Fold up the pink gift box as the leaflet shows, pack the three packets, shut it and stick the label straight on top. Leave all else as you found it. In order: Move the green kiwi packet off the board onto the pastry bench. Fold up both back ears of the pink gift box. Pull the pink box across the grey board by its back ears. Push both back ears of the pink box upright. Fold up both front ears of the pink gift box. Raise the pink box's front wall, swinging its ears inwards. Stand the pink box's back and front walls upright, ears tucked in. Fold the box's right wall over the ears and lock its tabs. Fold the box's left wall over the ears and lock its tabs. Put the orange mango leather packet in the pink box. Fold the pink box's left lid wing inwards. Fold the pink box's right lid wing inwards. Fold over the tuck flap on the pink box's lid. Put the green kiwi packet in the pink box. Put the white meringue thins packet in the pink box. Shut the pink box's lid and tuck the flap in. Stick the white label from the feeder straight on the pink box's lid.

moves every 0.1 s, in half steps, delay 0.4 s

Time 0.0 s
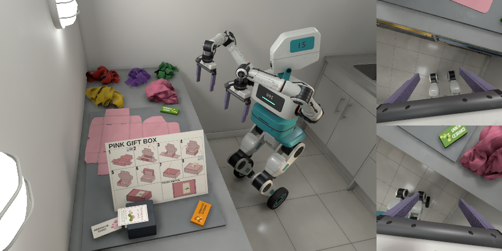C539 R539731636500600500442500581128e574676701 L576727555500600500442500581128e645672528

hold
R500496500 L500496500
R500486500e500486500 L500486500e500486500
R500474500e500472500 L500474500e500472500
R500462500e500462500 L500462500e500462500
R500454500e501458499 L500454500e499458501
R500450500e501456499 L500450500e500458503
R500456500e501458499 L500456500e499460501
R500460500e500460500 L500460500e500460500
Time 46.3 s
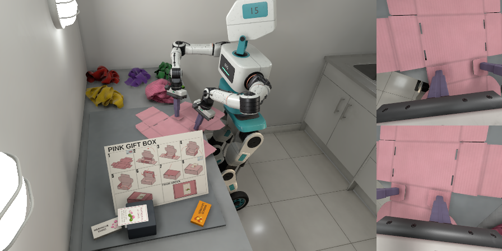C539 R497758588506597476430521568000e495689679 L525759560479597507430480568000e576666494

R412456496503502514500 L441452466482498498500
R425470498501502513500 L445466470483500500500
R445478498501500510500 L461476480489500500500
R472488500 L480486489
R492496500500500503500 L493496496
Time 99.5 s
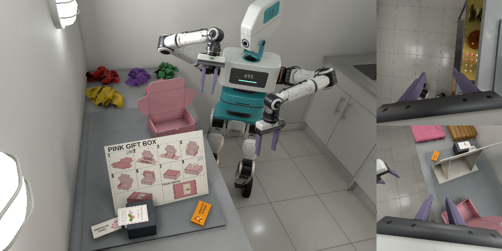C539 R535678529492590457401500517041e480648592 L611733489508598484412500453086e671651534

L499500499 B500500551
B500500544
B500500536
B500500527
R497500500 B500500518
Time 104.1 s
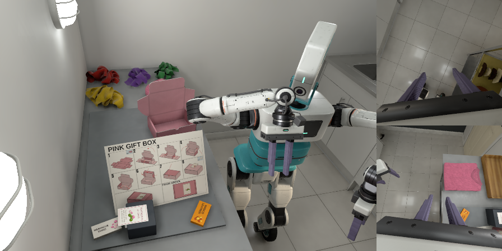C539 R585678406504590456400500491041e516648454 L669733387512598487426500433086e716652446

B500500423
B500500421
R499500501 B500500420
B500500419
B500500418
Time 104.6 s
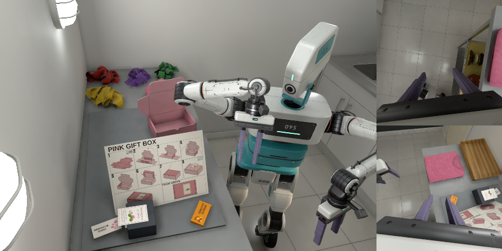C539 R559678420493590456401500516041e504648484 L636733380508598484412500453086e695652425

B500500419
B500500421
B500500424
B500500427
B500500431
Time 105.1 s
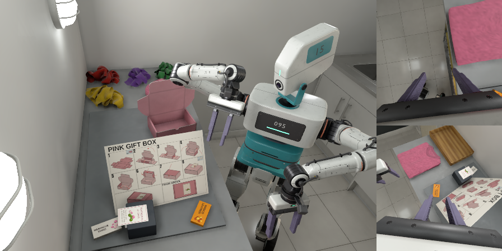C539 R533678445480590461411500546041e500648522 L594733384503598483402500482086e664652408

R501500499 B500500435
B500500441
B500500447
B500500454
B500500460
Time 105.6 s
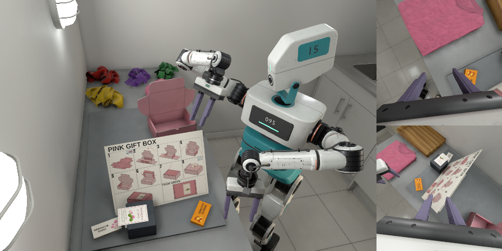C539 R517678475469590468428500569041e507648558 L558733399498598482401500511086e632652402

L501500499 B500500468
B500500476
R500500497 B500500484
L501500499 B500500492
hold
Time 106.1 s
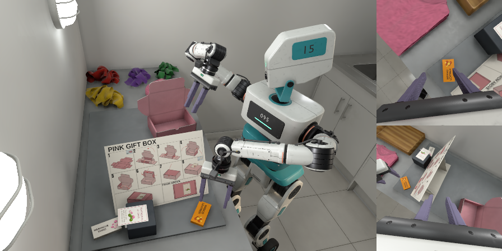C539 R511678497464590475443500582041e518648580 L536733414495598483405500530086e610652403

R501500499
hold
hold
L500502500
L497514500
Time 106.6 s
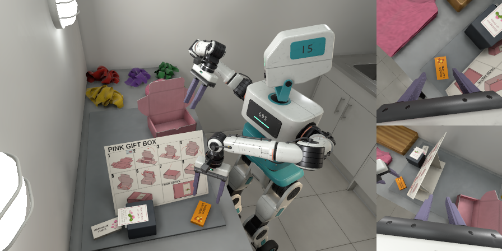C539 R510678503462590477447500585041e522648586 L531733419494598483406500535086e604652404

L496528499
L494544500500502500500
L493558499
L492564500
L492564500500502500500e480526503
